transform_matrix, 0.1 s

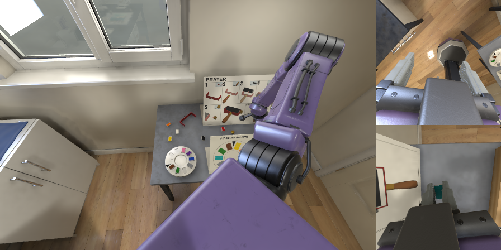R 185 -695 61, -19 -36 -91, -88 47 0, 18. L 468 310 437, 0 0 -100, 0 -100 0, 94. Base. Head -42 54. Camera 104 -49 736, 44 -39 -81, -67 -74 0
right matrix: -0.434 -0.880 -0.192 0.185 -0.802 0.474 -0.363 -0.695 0.410 -0.004 -0.912 0.061; gripper: 0.018
left matrix: 1.000 0.000 0.000 0.468 0.000 -1.000 0.001 0.310 0.000 -0.001 -1.000 0.437; gripper: 0.094
base: 0.000 0.000 0.000
head: -0.731 0.942

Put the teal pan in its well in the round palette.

right matrix: -0.578 -0.772 -0.264 0.214 -0.701 0.635 -0.325 -0.644 0.419 -0.002 -0.908 0.086; gripper: 0.014
left matrix: 1.000 -0.001 0.000 0.468 -0.001 -1.000 0.000 0.310 0.000 0.000 -1.000 0.437
head: -0.730 0.942
